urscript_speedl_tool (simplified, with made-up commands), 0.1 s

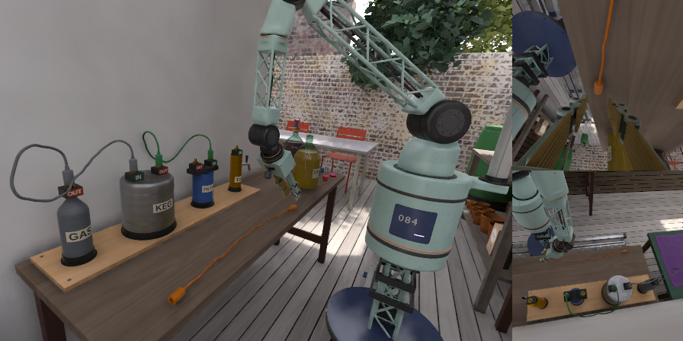R 183 397 1066, 43 79 44, -71 0 71, 46. Base. Camera 1208, 2 27 96, 100 -7 0

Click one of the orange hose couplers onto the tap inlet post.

speedl(in_tool([0.005, 0.004, 0.004, 0.00, 0.00, 0.00]), a=5)
rq_move(189)
set_base([0.000, 0.000, 0.00])
